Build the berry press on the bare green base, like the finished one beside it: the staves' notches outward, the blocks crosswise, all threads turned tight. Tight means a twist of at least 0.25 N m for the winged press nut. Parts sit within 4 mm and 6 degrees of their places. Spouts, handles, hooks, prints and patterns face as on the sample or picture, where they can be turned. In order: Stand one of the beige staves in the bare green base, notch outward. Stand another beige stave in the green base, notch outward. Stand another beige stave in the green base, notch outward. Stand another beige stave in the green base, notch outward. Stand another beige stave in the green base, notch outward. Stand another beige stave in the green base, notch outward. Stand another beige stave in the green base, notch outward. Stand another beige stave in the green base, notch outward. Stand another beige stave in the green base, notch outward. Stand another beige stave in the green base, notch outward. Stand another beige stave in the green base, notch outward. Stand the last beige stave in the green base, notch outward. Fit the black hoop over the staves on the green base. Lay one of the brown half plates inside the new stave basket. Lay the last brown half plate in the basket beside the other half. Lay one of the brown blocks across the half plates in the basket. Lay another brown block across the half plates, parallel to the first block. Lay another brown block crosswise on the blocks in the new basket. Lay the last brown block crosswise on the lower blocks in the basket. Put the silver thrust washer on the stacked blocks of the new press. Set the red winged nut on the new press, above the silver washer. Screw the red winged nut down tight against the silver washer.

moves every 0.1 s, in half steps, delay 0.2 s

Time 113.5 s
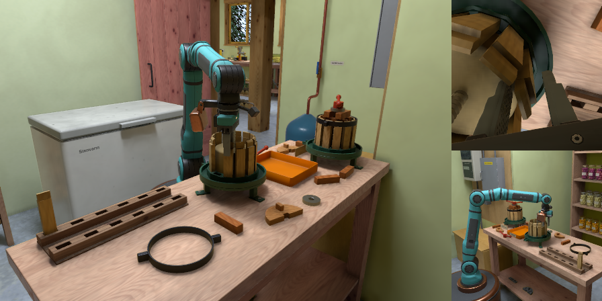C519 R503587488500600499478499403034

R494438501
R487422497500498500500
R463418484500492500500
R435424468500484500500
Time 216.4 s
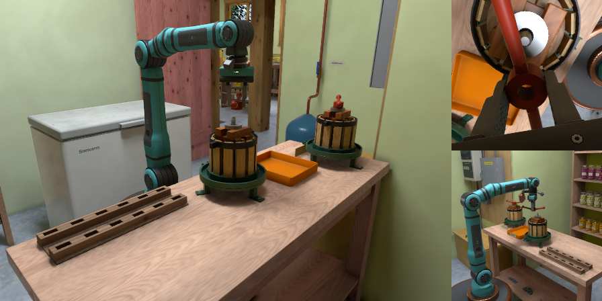C519 R509554511500600501401500510038

hold
hold
hold
hold
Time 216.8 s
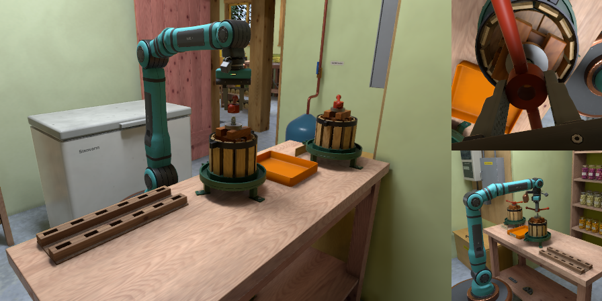C519 R508555506501600500400501509038

R498502500
R498508502
R498514502
R498516502
R497514503
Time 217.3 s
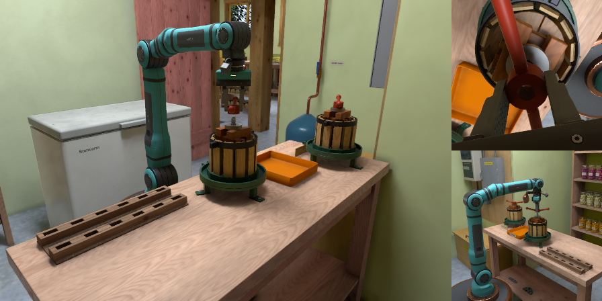C519 R508557506501600500400501509038

R497512503
hold
hold
hold
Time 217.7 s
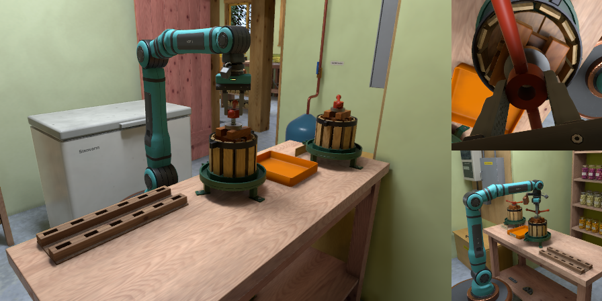C519 R507559506500600500400500509038

R498500502500520500500
R498500502500546500500
R498500500500582500500
R498500500500610500500
R498500500500628500500
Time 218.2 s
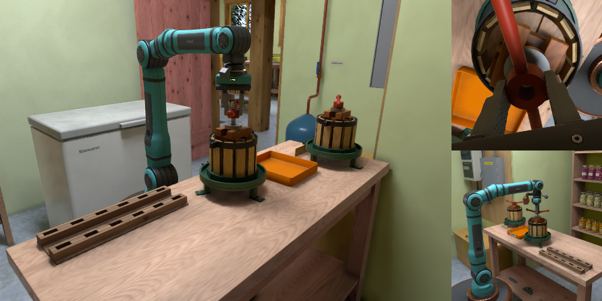C519 R507559506500600500402500518038

R498500500500634500500
R498502500500636500500
R498502500500636500500
R498502500500638500500
